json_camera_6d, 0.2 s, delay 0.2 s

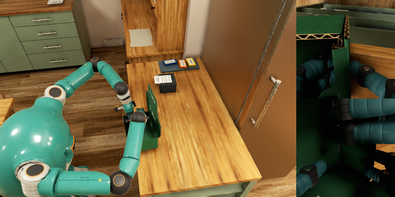R -31 121 1274, 6 11 99, -18 -98 12, 54, tips 0 -34 145, 12 41 147, -12 33 146. L -83 132 1320, 26 79 55, -12 -54 83, 6, tips 0 13 145, 12 -11 145, -12 -9 146. Base. Camera 1898, -3 -71 -71
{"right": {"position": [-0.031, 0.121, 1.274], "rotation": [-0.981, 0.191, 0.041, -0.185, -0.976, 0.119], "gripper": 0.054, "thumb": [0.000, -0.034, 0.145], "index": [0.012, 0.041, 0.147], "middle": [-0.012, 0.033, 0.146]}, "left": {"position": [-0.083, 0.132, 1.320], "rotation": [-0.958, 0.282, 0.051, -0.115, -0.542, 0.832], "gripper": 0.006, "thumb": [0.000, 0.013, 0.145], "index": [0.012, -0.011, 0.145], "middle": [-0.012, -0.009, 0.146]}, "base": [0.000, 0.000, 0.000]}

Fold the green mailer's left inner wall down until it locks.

{"right": {"position": [-0.031, 0.123, 1.271], "rotation": [-0.981, 0.189, 0.043, -0.182, -0.974, 0.138], "gripper": 0.033, "thumb": [0.000, -0.034, 0.145], "index": [0.012, 0.016, 0.144], "middle": [-0.012, 0.033, 0.146]}, "left": {"position": [-0.082, 0.131, 1.319], "rotation": [-0.958, 0.282, 0.052, -0.115, -0.543, 0.832], "gripper": 0.000, "thumb": [0.000, 0.005, 0.142], "index": [0.012, -0.007, 0.143], "middle": [-0.012, -0.006, 0.145]}, "base": [0.000, 0.000, 0.000]}
